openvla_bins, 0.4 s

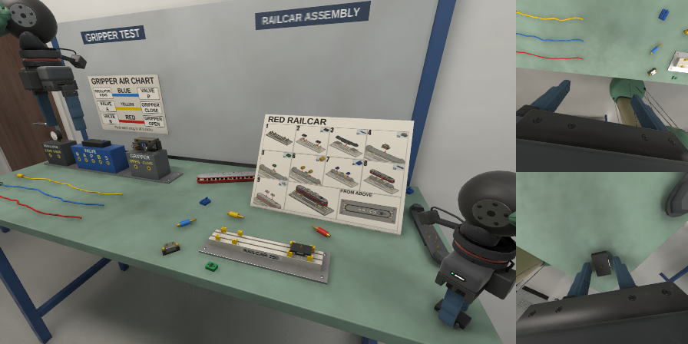R 335 233 408, 3 92 40, 86 -23 46, 40. L -456 -116 564, 3 92 40, 89 16 -42, 110. Base. Camera 405, -3 -92 -40

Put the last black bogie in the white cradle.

128 130 129 128 128 128 93 128 128 128 128 128 128 255 128 128 128
